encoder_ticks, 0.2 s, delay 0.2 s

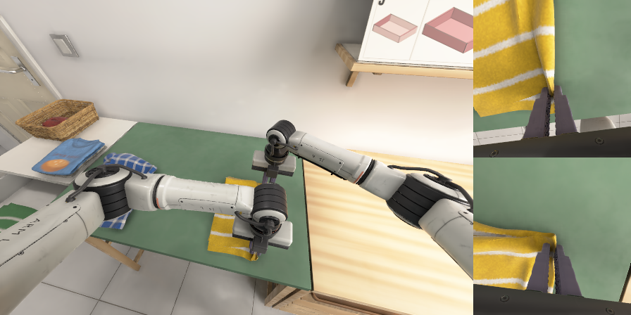R joints 63 22 -72 76 -117 88 63, 529 -113 797, 4 2 -100, -21 -98 -3, 9. L joints 66 4 -93 100 -115 91 85, 316 -55 795, 1 2 -100, -21 -98 -2, 8. Torso joints 365. Base. Head 0 45. Camera 150 0 1337, 71 0 -71, 0 -100 0
2764,2294,1227,2915,719,3054,2761,9,2801,2089,988,3188,743,3081,3016,8,365,0,0,2048,2049,2561

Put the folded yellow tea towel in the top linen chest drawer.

2760,2292,1227,2914,717,3044,2759,4,2799,2094,987,3187,744,3080,3013,8,364,0,0,2048,2049,2560
